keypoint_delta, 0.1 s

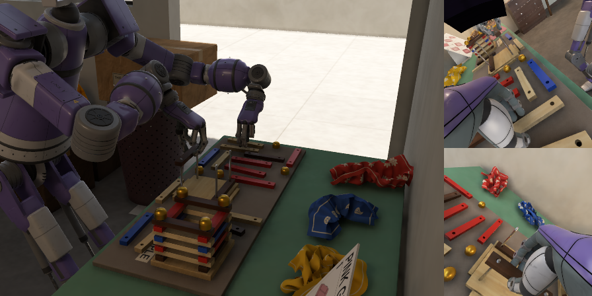R -80 502 1161, 0 100 -1, 94 0 -34, 15, tips 15 31 124, 23 61 125, 7 60 125, -10 42 56. L 80 588 1434, 0 100 0, 35 0 94, 28, tips 15 -25 125, 24 -69 125, 6 -68 125, -10 -40 66. Base. Camera 634, 0 39 92, 100 -1 0

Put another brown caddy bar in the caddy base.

R500504500514500495486500505t502519494i499491497m499491496r500500500 L500500500502500504498500496t500500500i500500500m500501500r500500500 B500500500
